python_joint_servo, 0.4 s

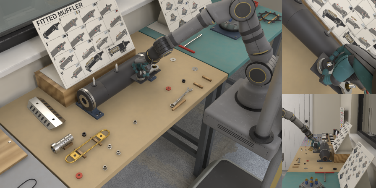R joints -10 22 29 109 -62 34 82, 480 231 923, 0 0 -100, 100 0 0, 16, tips 13 19 91, 14 58 92, 5 38 53. Torso joints 524. Base. Camera -305 1087 1828, 51 -56 -66, -74 -67 0
arm.servo_j([-0.166, 0.380, 0.498, 1.910, -1.076, 0.589, 1.428])
arm.gripper.move(0.016)
arm.move_thumb(0.013, 0.019, 0.091)
arm.move_index(0.014, 0.058, 0.092)
arm.move_middle(0.005, 0.038, 0.053)
torso.move(0.524)
base.move(0.000, 0.000, 0.000)

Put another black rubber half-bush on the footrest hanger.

arm.servo_j([-0.171, 0.386, 0.492, 1.910, -1.085, 0.586, 1.439])
arm.gripper.move(0.000)
arm.move_thumb(0.013, 0.022, 0.090)
arm.move_index(0.016, 0.051, 0.089)
